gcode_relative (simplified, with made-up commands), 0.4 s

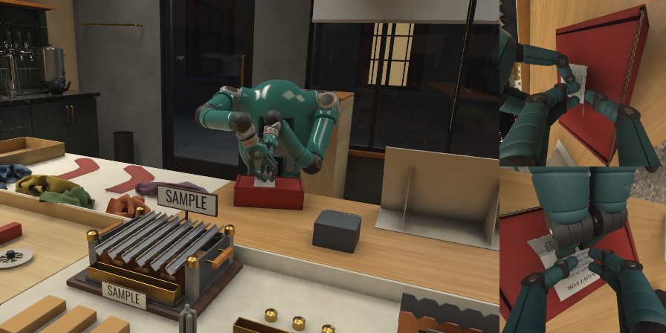R 600 -19 97, -19 43 -88, 29 88 37, 14, tips 0 -16 145, 12 16 147, -12 16 147. L 551 -30 108, 65 -7 -75, -76 -2 -65, 6, tips 0 11 144, 12 -12 146, -12 -12 145. Base. Camera 2037 6 530, -96 -6 -26, -8 100 4

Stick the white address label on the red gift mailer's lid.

T1 G91 G1 X0.0 Y0.0 Z0.0 A0.0 B0.0 C0.0 S31.6
T2 G91 G1 X-4.0 Y0.2 Z4.0 A0.0 B0.0 C0.0 S9.6
T2 M100 (index) 0.0 -3.2 -0.1
T2 M100 (middle) 0.0 -3.3 0.9
